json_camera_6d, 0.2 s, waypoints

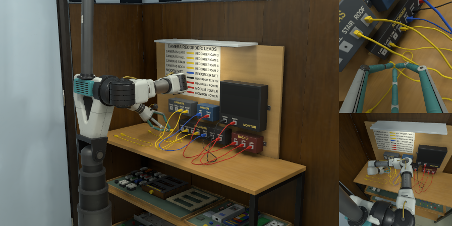R -11 97 2470, 71 57 41, -44 82 -36, 6, tips 0 -13 199, 7 2 198, -8 2 198. Base. Camera 717, -1 -97 -23
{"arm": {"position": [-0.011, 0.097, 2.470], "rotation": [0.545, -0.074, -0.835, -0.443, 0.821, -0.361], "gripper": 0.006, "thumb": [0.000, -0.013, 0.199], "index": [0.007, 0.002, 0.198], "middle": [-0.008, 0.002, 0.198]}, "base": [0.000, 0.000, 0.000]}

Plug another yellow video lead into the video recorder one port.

{"arm": {"position": [0.021, 0.098, 2.480], "rotation": [0.542, -0.073, -0.837, -0.446, 0.819, -0.361], "gripper": 0.000, "thumb": [0.000, -0.013, 0.199], "index": [-0.002, 0.001, 0.195], "middle": [0.001, 0.001, 0.195]}, "base": [0.000, 0.000, 0.000]}
